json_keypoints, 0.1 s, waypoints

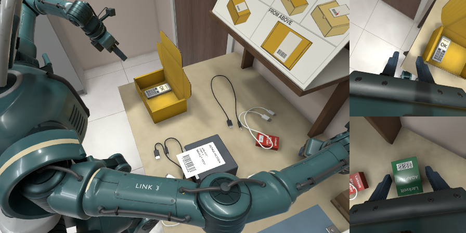R 656 -454 22, 41 22 -88, 47 -88 0, 78. L 373 240 140, 42 2 -91, 6 -100 0, 40. Base. Camera 160 -525 624, 32 58 -75, 83 -56 -8
{"right": {"points": [606.5, -480.7, 127.9, 633.0, -410.9, 21.9, 679.3, -497.1, 21.9]}, "left": {"points": [321.8, 236.9, 248.2, 374.5, 209.9, 139.5, 371.0, 269.9, 139.6]}, "base": [0.0, 0.0, 0.000]}

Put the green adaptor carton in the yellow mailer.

{"right": {"points": [606.3, -480.9, 128.6, 640.4, -425.1, 22.7, 671.7, -483.4, 22.7]}, "left": {"points": [321.9, 236.9, 247.9, 374.6, 209.9, 139.3, 371.1, 269.9, 139.3]}, "base": [0.1, -0.8, 0.001]}
